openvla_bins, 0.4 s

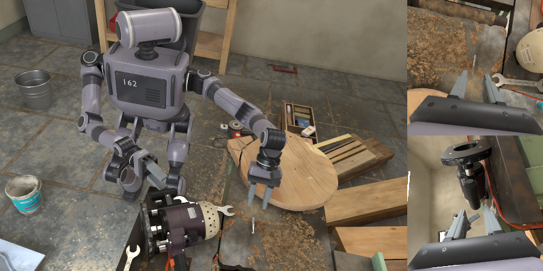R -134 149 985, 70 52 -48, -11 75 65, 39. L 166 207 946, -18 94 28, -98 -20 6, 36. Camera 830, 10 -75 -65

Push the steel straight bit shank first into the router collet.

131 131 126 128 127 127 105 128 131 130 128 128 128 97
